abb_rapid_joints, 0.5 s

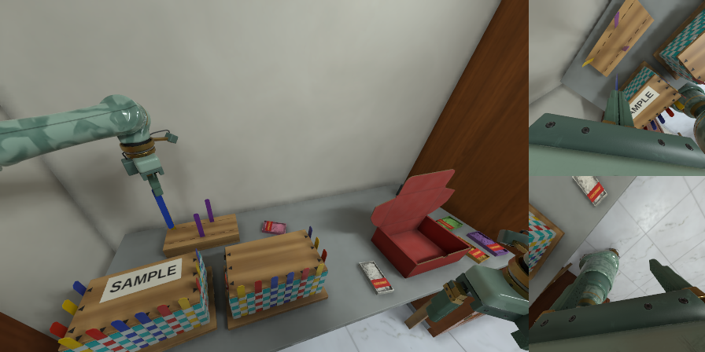R joints 113 68 -107 131 -118 103 -150, 357 -281 1038, 0 0 -100, 0 -100 0, 110. L joints 131 73 -119 101 137 -113 32, 434 438 1097, 0 0 -100, -50 -87 0, 0. Torso joints 354. Base. Camera 145 27 1410, 80 25 -55, 30 -95 0
T_ROB_R: MoveAbsJ [113.3,68.3,-106.6,131.4,-117.9,103.2,-150.3], vmax, fine, tool0;
T_ROB_R: g_MoveTo 110.0;
T_ROB_L: MoveAbsJ [131.0,73.2,-119.1,100.6,137.1,-113.2,32.3], vmax, fine, tool0;
T_ROB_L: g_MoveTo 0.2;
Set_torso [353.6];
Set_base [0.0,0.0,0.0];

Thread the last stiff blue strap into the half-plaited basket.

T_ROB_R: MoveAbsJ [114.2,68.2,-107.5,131.4,-117.5,102.9,-150.2], vmax, fine, tool0;
T_ROB_L: MoveAbsJ [141.0,65.6,-123.9,106.5,146.2,-114.0,64.6], vmax, fine, tool0;
Set_torso [352.6];
Set_base [-0.1,0.0,0.0];
